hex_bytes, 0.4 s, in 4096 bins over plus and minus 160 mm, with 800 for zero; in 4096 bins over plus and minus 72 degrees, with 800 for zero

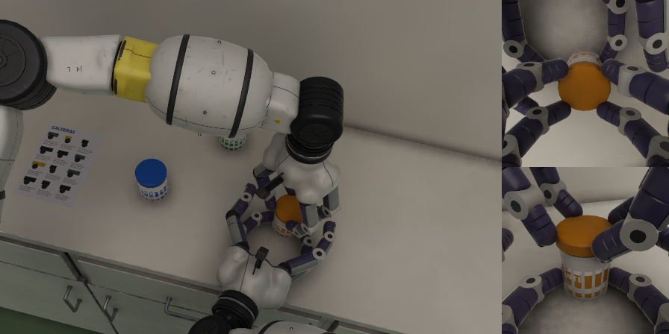R 150 1062 501, 45 21 87, 89 0 -46, 165, tips 30 -100 233, 29 91 235, -29 40 234, -29 -41 234. L 153 1008 508, 1 100 0, -65 0 76, 38, tips 30 31 234, 29 -33 234, -29 -31 233, -29 28 233. Camera 1110, 6 86 51, 100 -6 0

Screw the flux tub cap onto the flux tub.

8008008008008008002DA8008008008008008008008008008008008007F47E88047F7800C76E438017D17EC8008487D98008437E08007BA7E0
